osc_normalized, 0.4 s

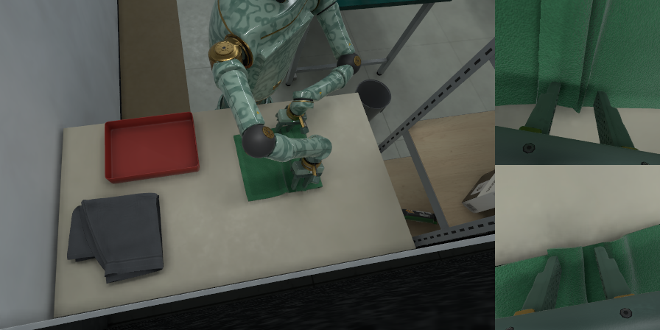R 503 -277 34, 14 -36 -92, -60 -77 21, 40. L 297 -125 31, -12 -16 -98, -61 -77 20, 40. Base. Camera 542 -726 1136, -21 32 -93, 75 66 6

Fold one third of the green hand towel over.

[-0.025, -0.034, 0.112, -0.006, 0.012, 0.002, 0.28, -0.025, -0.033, 0.112, -0.002, 0.006, 0.000, 0.28, 0.000, 0.000, 0.000]
